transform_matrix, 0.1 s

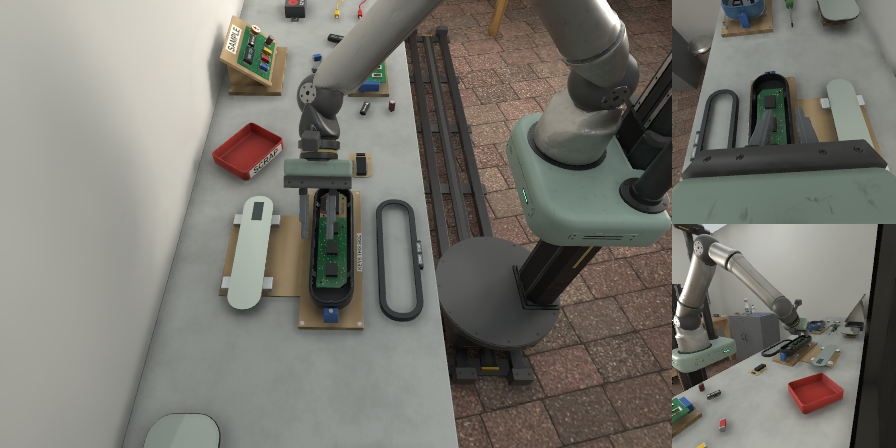R 570 290 97, 1 75 -66, 100 -1 1, 31. Camera 533 724 709, 1 -59 -81, -100 -2 0
matrix: 0.002 1.000 0.010 0.570 0.663 -0.009 0.748 0.290 0.748 0.005 -0.663 0.097; gripper: 0.031

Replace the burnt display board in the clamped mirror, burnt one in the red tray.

matrix: 0.003 1.000 0.005 0.548 0.664 -0.006 0.747 0.293 0.747 0.001 -0.664 0.091
